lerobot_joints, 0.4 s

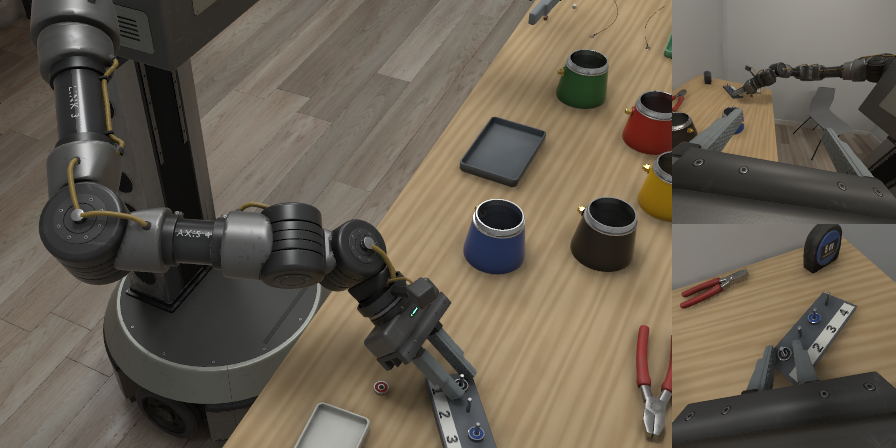R joints 50 50 -54 88 -34 -42 -89, 703 -410 27, 77 -7 -64, -8 -100 0, 25. L joints 67 39 -51 87 -60 45 -126, 549 109 254, -18 -97 -17, -98 17 5, 110. Torso joints 672. Camera 864 -1015 860, -35 64 -68, 89 46 -2
{"right_j1.pos": 49.6, "right_j2.pos": 50.4, "right_j3.pos": -54.1, "right_j4.pos": 88.5, "right_j5.pos": -34.2, "right_j6.pos": -42.1, "right_j7.pos": -88.7, "right_grip.pos": 23, "left_j1.pos": 67.2, "left_j2.pos": 38.8, "left_j3.pos": -50.8, "left_j4.pos": 87.1, "left_j5.pos": -59.7, "left_j6.pos": 44.7, "left_j7.pos": -126.4, "left_grip.pos": 100, "t1.pos": 672.4}

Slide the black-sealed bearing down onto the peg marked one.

{"right_j1.pos": 52.2, "right_j2.pos": 52.3, "right_j3.pos": -51.3, "right_j4.pos": 94.0, "right_j5.pos": -44.3, "right_j6.pos": -44.5, "right_j7.pos": -81.4, "right_grip.pos": 45, "left_j1.pos": 67.2, "left_j2.pos": 38.9, "left_j3.pos": -50.8, "left_j4.pos": 87.3, "left_j5.pos": -59.7, "left_j6.pos": 44.6, "left_j7.pos": -126.3, "left_grip.pos": 100, "t1.pos": 672.5}
